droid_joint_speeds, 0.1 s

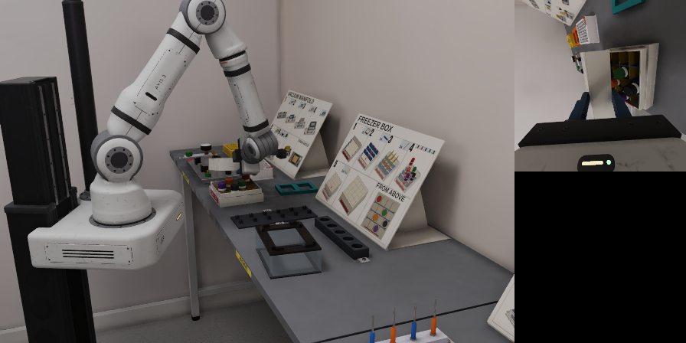R joints -28 31 132 81 64 -64, 307 352 979, -41 78 -47, 12 -46 -88, 41. Torso joints 530. Base. Camera 554 -1178 1410, -12 95 -28, 99 12 -3

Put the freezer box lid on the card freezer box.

[0.02, 0.07, -0.03, 0.00, 0.00, -0.04, 0.69, 0.000, 0.000, 0.000, 0.00]
